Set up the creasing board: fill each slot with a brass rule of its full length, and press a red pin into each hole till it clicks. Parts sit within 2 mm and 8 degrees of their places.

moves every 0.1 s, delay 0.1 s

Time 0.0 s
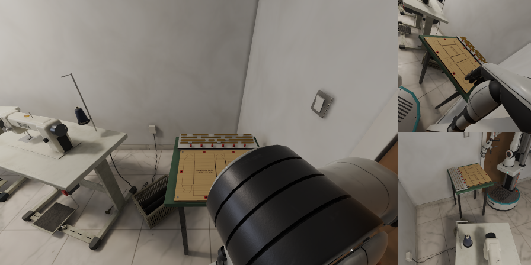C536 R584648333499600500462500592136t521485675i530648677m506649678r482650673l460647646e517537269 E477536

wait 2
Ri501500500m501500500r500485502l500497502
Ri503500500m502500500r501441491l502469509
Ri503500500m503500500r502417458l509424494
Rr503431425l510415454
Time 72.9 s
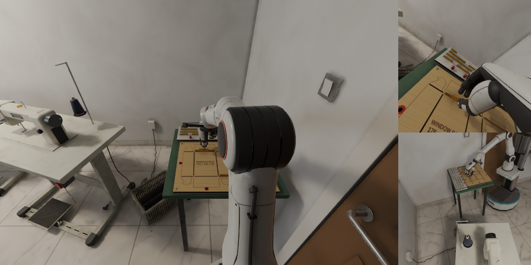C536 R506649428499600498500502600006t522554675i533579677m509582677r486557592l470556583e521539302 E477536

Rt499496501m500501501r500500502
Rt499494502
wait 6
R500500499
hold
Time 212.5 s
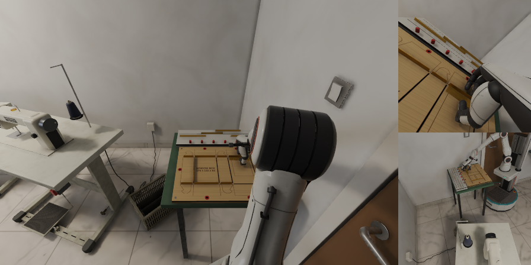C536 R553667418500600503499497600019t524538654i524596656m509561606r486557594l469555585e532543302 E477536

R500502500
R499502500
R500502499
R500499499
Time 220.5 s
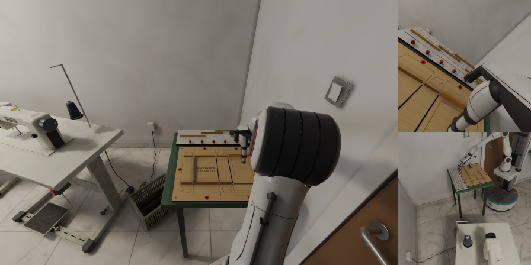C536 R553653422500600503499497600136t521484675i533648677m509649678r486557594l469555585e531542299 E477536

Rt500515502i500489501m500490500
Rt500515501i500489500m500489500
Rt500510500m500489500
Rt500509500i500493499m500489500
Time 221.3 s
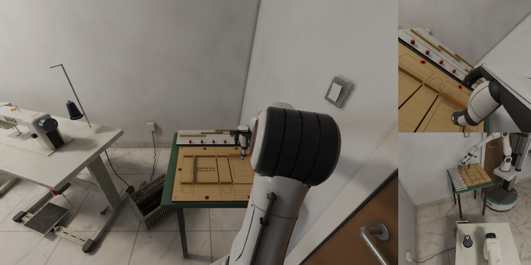C536 R553653422500600503499497600086t522514677i533621678m509622678r486557594l469555585e531542299 E477536

Rt500508500i500488500m500488500
Rt500508500i500488500m500488500
Rt500509500i500488500m500487500
Rt500509500i500488500m500487500
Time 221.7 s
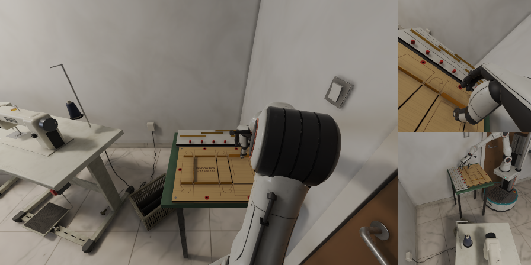C536 R553653422500600503499497600060t522524677i533606678m509606678r486557594l469555585e531542299 E477536

Rt500510500i500488500m500487500
Rt500511500i500487500m500487500
Rt500511500i500487500m500487500
Rt500512500i500492500m500494500
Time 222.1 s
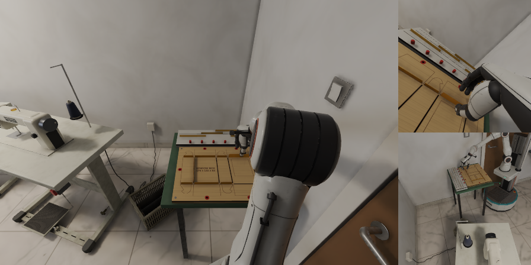C536 R553653422500600503499497600035t522535677i533592678m509591678r486557594l469555585e531542299 E477536

Rt500512499i500494499m500495499
Rt500503499m500497499r500500499l501500499
Rt500501500i500499500m500498500l501500500
Rt500501500i500501500
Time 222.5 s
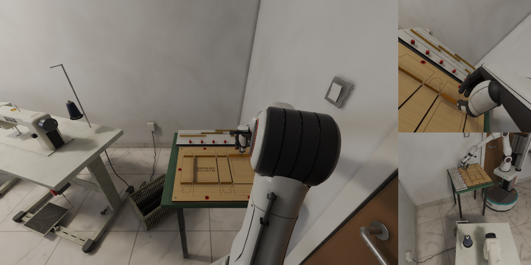C536 R553653422500600503499497600017t522546676i533584678m509584678r486557594l470555585e531542299 E477536

Rt500507498i500498499m500498499r500500498l500500499
Rt500502500i500499500m500499500r500500501l500501500
Rt500502500i500500501m500499500r500500501
Rt500507499i500498500m500496499r500500498l500500498
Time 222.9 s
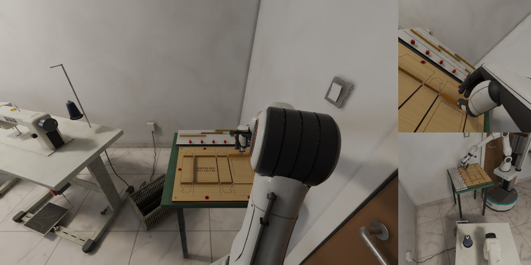C536 R553653422500600503499497600013t522549676i533584678m509583678r486557594l470556585e531542299 E477536

Rt500500501i500499500m500501500r499500500l500499500
Rt500499501r500500501
hold
hold
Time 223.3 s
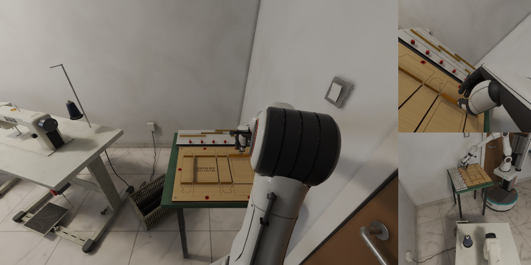C536 R553653422500600503499497600012t522550677i533583678m509583678r486557594l469555585e531542299 E477536

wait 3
R500500499499500501500
hold
R499500498
R499499498
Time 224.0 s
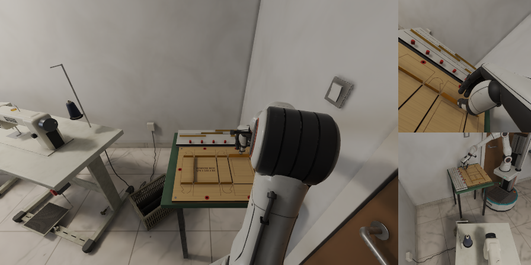C536 R553654422499600502499498600012t522550677i533583678m509584678r486557594l469555585e531542300 E477536

hold
hold
R499500499
R499500498499500500500
hold
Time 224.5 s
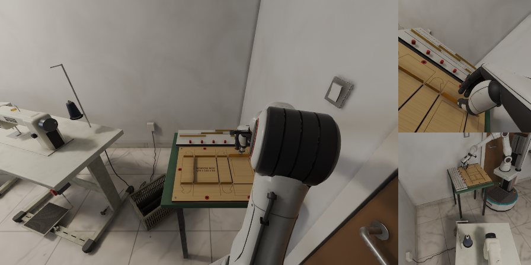C536 R553654421499600501499499600012t522550677i533583678m509584678r486557594l469555585e531542299 E477536

hold
hold
R500500498
hold
R499499499499500500500
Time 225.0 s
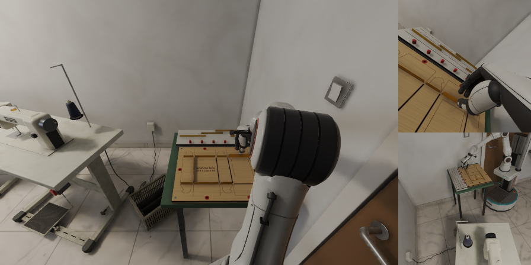C536 R553654421499600501499499600012t522550677i533583678m509584678r486557594l469555585e531542299 E477536

R499499499
hold
R500500498
hold
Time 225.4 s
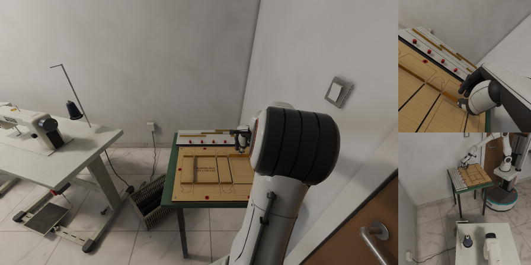C536 R552654421499600500499500600012t522550677i533583678m509584678r486557594l469555585e531542300 E477536

R500500498499500500500
hold
R499500499
hold
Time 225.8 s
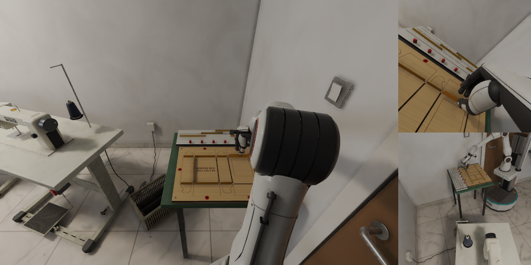C536 R552654420499600499499501600012t522550677i533583678m509584678r486557594l469555585e531542300 E477536

R499500498
hold
R500499499499500501500
R500499499
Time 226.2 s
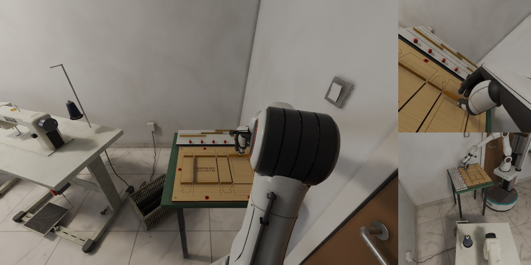C536 R552654420498600498499501600012t522550677i533583678m509584678r486557594l469555585e531542300 E477536

R500499499500500500500
hold
hold
hold
R499504499
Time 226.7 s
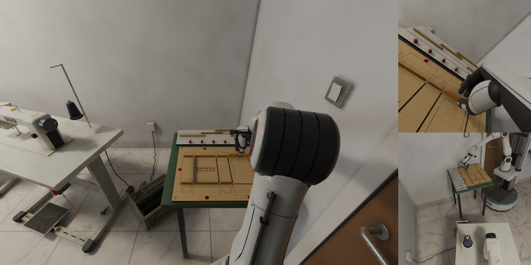C536 R552654420498600498499502600012t522550677i533583678m509584678r486557594l469555585e531542300 E477536

R499508499
R500510499
R500507500
R500506499
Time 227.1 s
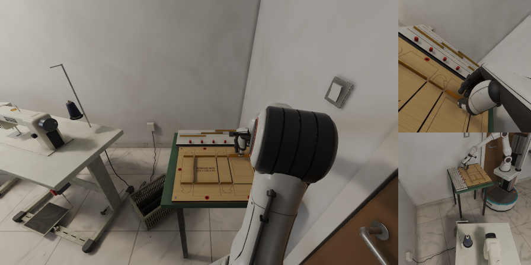C536 R552658420498600498499502600012t522550677i533583678m509584678r486557594l469555585e532542301 E477536

R500503499
R500501499
hold
hold
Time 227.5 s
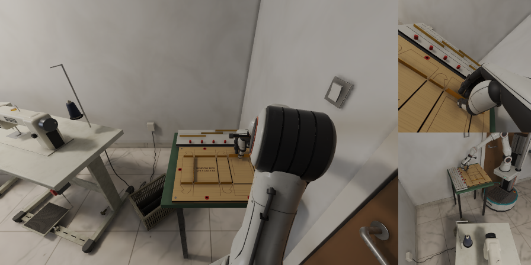C536 R552659420498600498499502600012t522550677i533583678m509584678r486557594l469555585e532543302 E477536

Rt500506500i500495500m500495500
hold
Rt500506500i500495500m500495500
Rt500505500i500495500m500495500
Rt500504500i500495500m500495500
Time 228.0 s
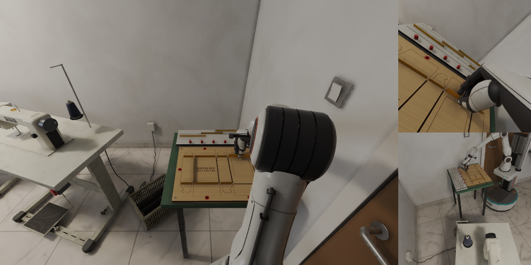C536 R552659420498600498499502600000t522556677i534577678m509578678r486557594l469555585e532543302 E477536

Rt500504498i500498499m500499499r500500499
Rt501512495i499496497m500497497r500500496l501501497
Rt502519493i498493497m499494496l501501496
Rt502519493i498492497m499493496r500500496
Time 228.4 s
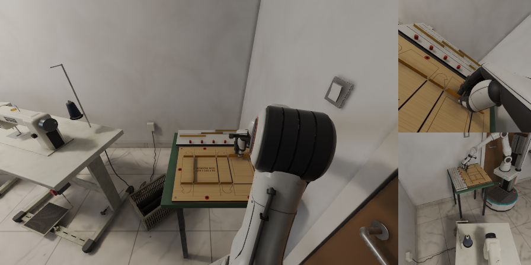C536 R552659420498600498499502600000t522558676i534576678m509577677r486557592l470556583e532543302 E477536

Rr500500496l501501496
R500496500i498491497m500492497r500500496
R500490500r500501496l501501497
R500486499r500501496l500501497
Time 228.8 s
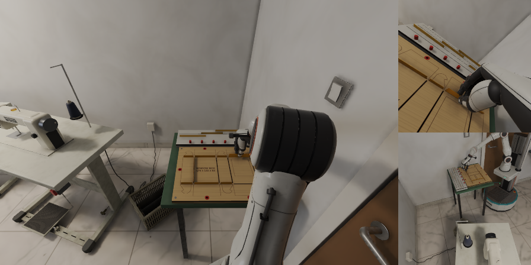C536 R552658420498600498499502600000t522558676i534576678m509576678r486557586l470557578e532542301 E477536

R499484499
R500487496r499501496l500501497
R500494491
R500499481500500499500r499501497l500501497
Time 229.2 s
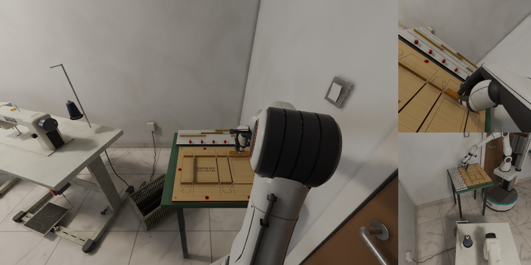C536 R552653418498600499499501600000t522558676i534576678m509576678r486558582l470558574e531541298 E477536

R499499470
R499499460500499498500r500502498l500501499
R499500454500500498500
R500500451500500498500
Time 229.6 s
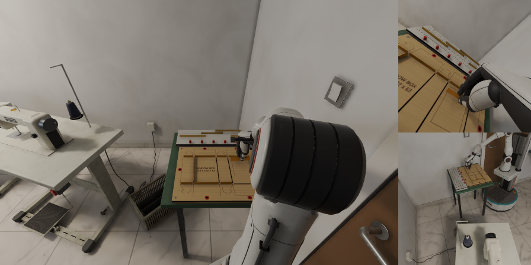C536 R552653402501600500499500600000t522558676i534576678m509576678r486560580l469559572e527538284 E477536

R500500451499500498500
R500500454499500498500
R499501457
R499501464498500499500
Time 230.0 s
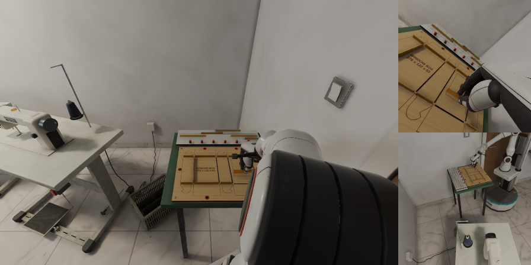C536 R552653382504600501499499600000t522558676i534576678m509576678r486560580l469559572e519538265 E477536

R500500478
R501502488
R501506496499499500500
R500507500
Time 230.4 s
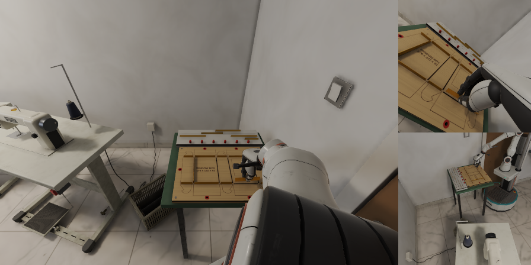C536 R552654375504600500498500600000t522558676i534576678m509576678r486560580l469559572e517538261 E477536

R500506500499500500500
R500504500
hold
hold
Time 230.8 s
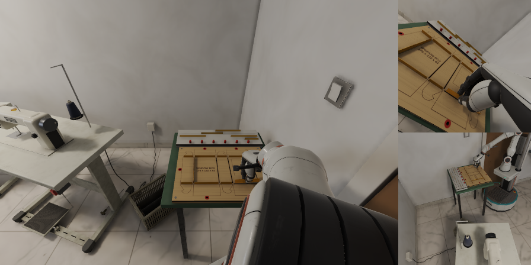C536 R552656375504600499498501600000t522558676i534576678m509576678r486560580l469559572e518538262 E477536

hold
R500500500
R500503500501501500500
R500505500502501500500
R500505500502501500500
R500503500
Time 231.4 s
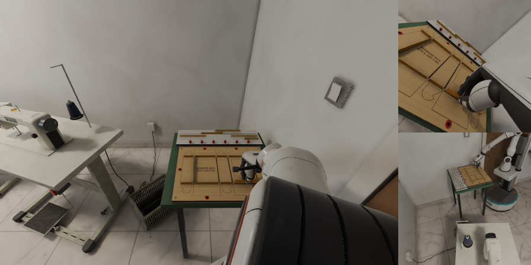C536 R552658376504600501499499600000t522558676i534576678m509576678r486560580l469559572e518538263 E477536

R500502500
R499501499
R499501499
R499501499t503517494i497491496m499493496r499501499
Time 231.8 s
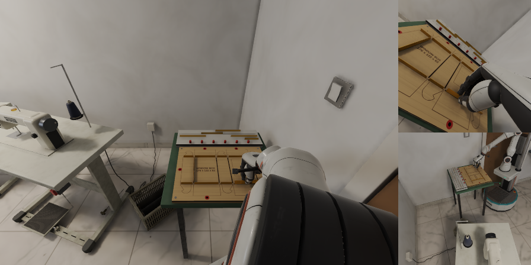C536 R552659375504600502500498600000t522558676i534576678m509576678r486560580l469559572e518538263 E477536

R499501499
R500502500500500502500
R500503500500500503500
R501504500500500504500
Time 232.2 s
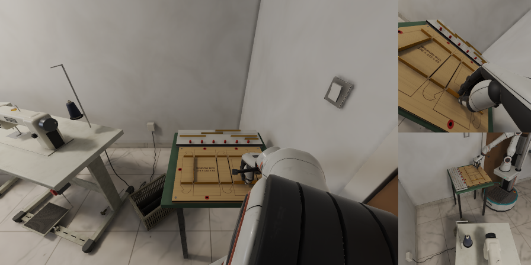C536 R552659375502600502500498600000t522558676i533576678m509576677r485561579l469560572e518538264 E477536

R502504500
R501505500
R501504500
R500500500
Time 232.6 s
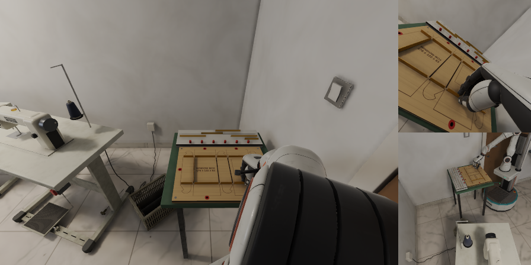C536 R552661375500600502500498600000t522558676i533576678m509576677r485561579l469560572e519538266 E477536

hold
hold
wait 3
Rt502516495m499493497
Rt501508498i499496499m500497499
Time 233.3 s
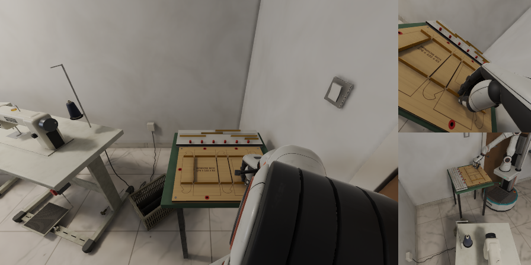C536 R552661376500600501500499600000t522558676i533576678m509576677r485561579l469560572e519538266 E477536

Rt500499500i500501500m501500500
Rm500501500
Rt500498500i500501500m500501500
R500500499500500501500t500498500i500502500m499502500
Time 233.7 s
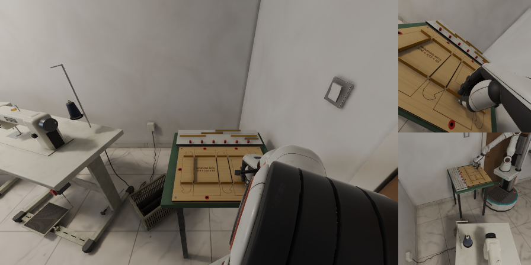C536 R552661376500600502500498600000t522557676i533578678m509578678r485561579l469560572e519538266 E477536

Rt500497500m500502499
R500500500
hold
R500497500t500498500m500499500r501500500l499500500
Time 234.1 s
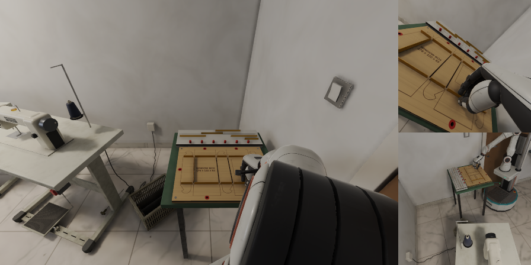C536 R552661375499600501500499600003t522555676i533579678m509580677r485561579l469560572e519538266 E477536

R500492500m500499500
R500485500t500498500m500500501r501499502l500498503
R500479500i500501500r500499505
R501479504r500496507l502497507
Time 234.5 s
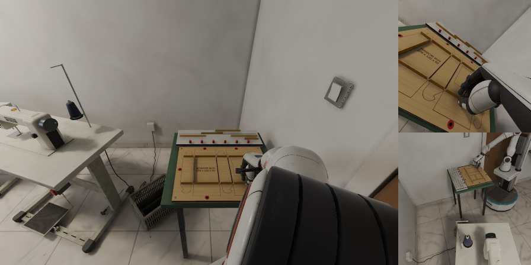C536 R552657375499600502500498600005t521553676i533579678m509580678r486560581l468558574e517538262 E477536

R502484510m500501500r499498508l501499504
R504491522l502497505
R506496535r500500506l501498504
R508499546499500500500r500500503
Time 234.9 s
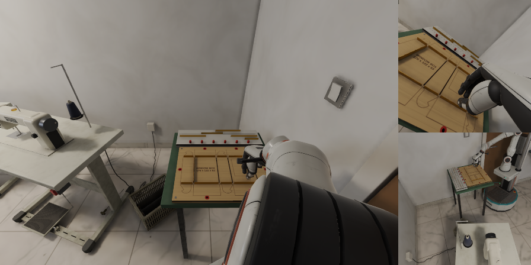C536 R554651383499600501500499600007t521552676i533580678m509581678r486557589l469555580e521537269 E477536

R510500553r500500503l501500502
R510500555r500500502l501501502
R510499556501500500500
R509498555l500501501
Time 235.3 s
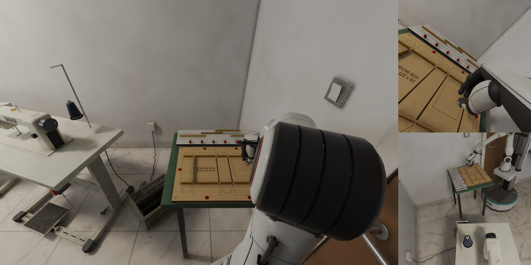C536 R557651402499600499500501600007t521552676i533580678m509581678r486557593l470555583e528538285 E477536

R509498554501500500500
R509498554
R510499556
R510499555501499500500
